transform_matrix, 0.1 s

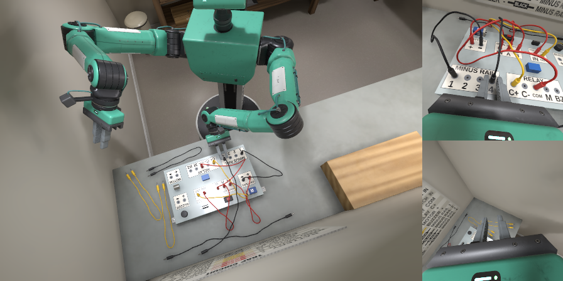R 673 -254 479, 65 -27 -71, -39 -92 0, 22. L 517 77 56, 71 40 -59, 49 -87 0, 18. Base. Camera 828 176 1033, -36 -17 -92, -21 97 -10
right matrix: 0.655 -0.388 0.648 0.673 -0.275 -0.922 -0.273 -0.254 0.703 0.001 -0.711 0.479; gripper: 0.022
left matrix: 0.513 0.490 0.705 0.517 0.288 -0.872 0.396 0.077 0.809 0.000 -0.588 0.056; gripper: 0.018
base: 0.000 0.000 0.000

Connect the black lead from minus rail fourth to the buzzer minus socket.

right matrix: 0.655 -0.388 0.648 0.674 -0.274 -0.922 -0.274 -0.254 0.704 0.002 -0.711 0.478
left matrix: 0.512 0.490 0.705 0.515 0.288 -0.872 0.397 0.076 0.809 0.000 -0.588 0.057; gripper: 0.026
